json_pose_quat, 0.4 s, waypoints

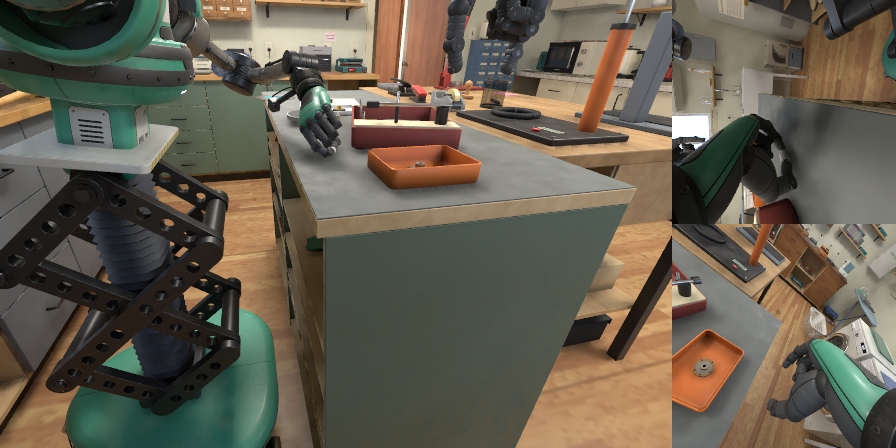R 502 -307 1045, -1 1 -100, 100 -1 -1, 35, tips 15 12 124, 15 81 126, 6 43 74, -10 40 66, -21 39 60. L 394 -32 862, 55 -31 -77, 50 87 0, 9, tips 17 -29 107, 18 -62 107, 7 -45 64, -10 -43 57, -22 -41 52. Base. Camera 233 -687 1057, 21 86 -47, 97 -24 1
{"right": {"position": [0.502, -0.307, 1.045], "rotation": [0.008, -0.711, -0.703, 0.000], "gripper": 0.035, "thumb": [0.015, 0.012, 0.124], "index": [0.015, 0.081, 0.126], "middle": [0.006, 0.043, 0.074], "ring": [-0.010, 0.040, 0.066], "little": [-0.021, 0.039, 0.060]}, "left": {"position": [0.394, -0.032, 0.862], "rotation": [0.327, 0.242, 0.909, -0.085], "gripper": 0.009, "thumb": [0.017, -0.029, 0.107], "index": [0.018, -0.062, 0.107], "middle": [0.007, -0.045, 0.064], "ring": [-0.010, -0.043, 0.057], "little": [-0.022, -0.041, 0.052]}, "base": [0.000, 0.000, 0.000]}

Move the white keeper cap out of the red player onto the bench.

{"right": {"position": [0.503, -0.307, 1.045], "thumb": [0.015, 0.013, 0.124], "index": [0.015, 0.082, 0.126], "little": [-0.022, 0.040, 0.059]}, "left": {"position": [0.395, -0.032, 0.887], "gripper": 0.014, "thumb": [0.018, -0.027, 0.106], "index": [0.017, -0.067, 0.107], "middle": [0.007, -0.044, 0.074], "ring": [-0.010, -0.040, 0.066], "little": [-0.021, -0.039, 0.059]}}
